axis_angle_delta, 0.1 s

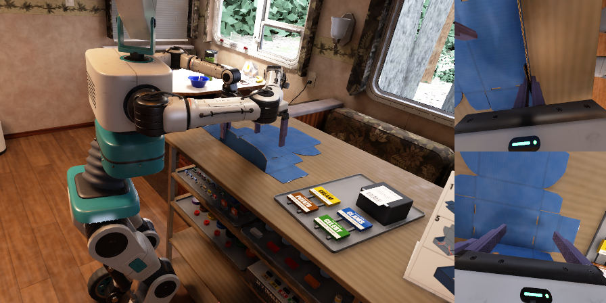R 582 -46 96, 14 3 -99, 19 -98 0, 128. L 470 120 39, 0 0 -100, -99 -17 0, 8. Base. Camera -179 -1020 628, 45 77 -45, 88 -46 11

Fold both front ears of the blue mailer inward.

right position: -3.7 -2.3 1.5; rotation: -0.14 0.75 0.65 3.8; gripper: 8.8
left position: 0.0 0.0 -0.2; rotation: 0.13 0.93 -0.34 0.3; gripper: 0.0
base: 0.0 0.0 0.0
